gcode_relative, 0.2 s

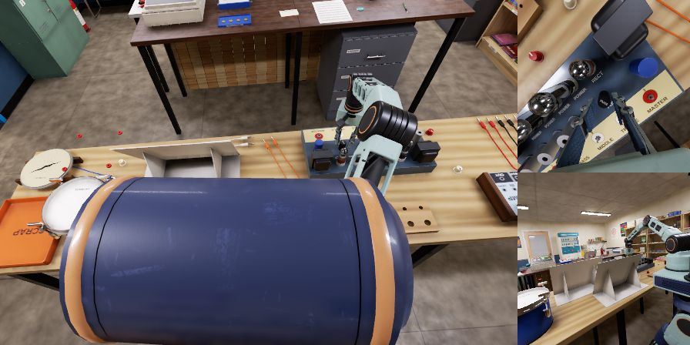R 617 -223 102, 1 -1 -100, 47 88 -1, 36. Base. Camera -98 107 945, 57 2 -82, -5 -100 -6

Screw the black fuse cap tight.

G91 G1 X0.1 Y-0.1 Z0.5 A-0.1 B0.0 C7.4 S15.7
